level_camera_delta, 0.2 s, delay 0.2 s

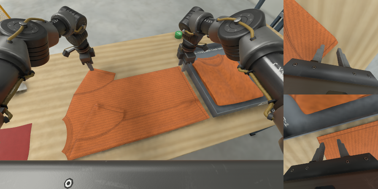R 231 592 560, 0 100 -1, 22 -1 -97, 40. L -293 596 571, 0 100 7, -23 -7 97, 40. Base. Head 0 58. Camera 648, 0 85 53, 100 0 0

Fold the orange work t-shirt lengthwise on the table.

R497527516501495500500 L495525492492494500500 B500500500
